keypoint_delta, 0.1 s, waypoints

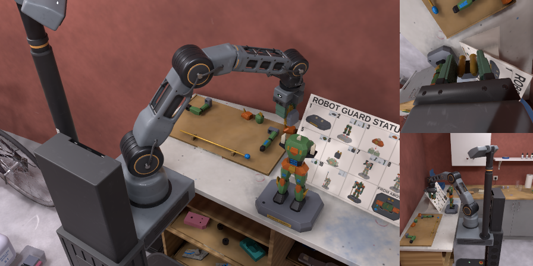R 258 882 1162, -3 100 7, 74 -2 67, 41. Base. Camera 1121, -2 64 77, 100 4 0

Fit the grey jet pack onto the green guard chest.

R501468453508500527510499482
